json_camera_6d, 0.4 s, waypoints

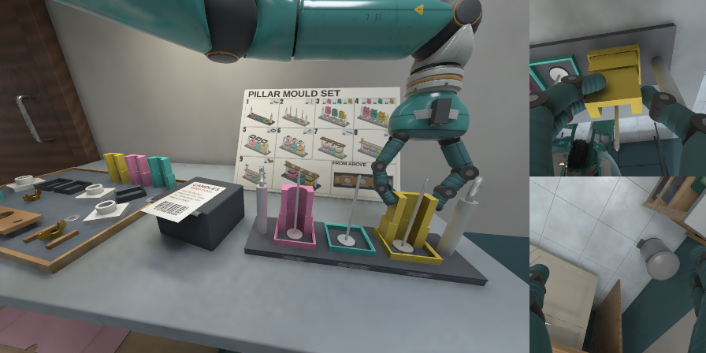R 400 -38 -164, 0 93 37, -42 -34 84, 126, tips 0 -75 146, 12 74 147, -12 74 147. L 227 31 270, -7 99 11, 93 11 -34, 37, tips 0 28 145, 12 -19 144, -12 -33 147. Base. Head 40 22. Camera 220, 0 -93 -37
{"right": {"position": [0.400, -0.038, -0.164], "rotation": [-0.906, 0.158, -0.392, -0.422, -0.339, 0.841], "gripper": 0.126, "thumb": [0.000, -0.075, 0.146], "index": [0.012, 0.074, 0.147], "middle": [-0.012, 0.074, 0.147]}, "left": {"position": [0.227, 0.031, 0.270], "rotation": [0.352, -0.080, 0.932, 0.933, 0.105, -0.344], "gripper": 0.037, "thumb": [0.000, 0.028, 0.145], "index": [0.012, -0.019, 0.144], "middle": [-0.012, -0.033, 0.147]}, "base": [0.000, 0.000, 0.000], "head": [0.700, 0.382]}

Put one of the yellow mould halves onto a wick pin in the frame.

{"right": {"position": [0.401, -0.038, -0.163], "rotation": [-0.906, 0.158, -0.392, -0.422, -0.339, 0.841], "gripper": 0.126, "thumb": [0.000, -0.075, 0.146], "index": [0.012, 0.074, 0.147], "middle": [-0.012, 0.074, 0.147]}, "left": {"position": [0.226, 0.032, 0.268], "rotation": [0.352, -0.080, 0.933, 0.933, 0.106, -0.343], "gripper": 0.040, "thumb": [0.000, 0.030, 0.145], "index": [0.012, -0.021, 0.144], "middle": [-0.012, -0.035, 0.147]}, "base": [0.000, 0.000, 0.000], "head": [0.699, 0.382]}
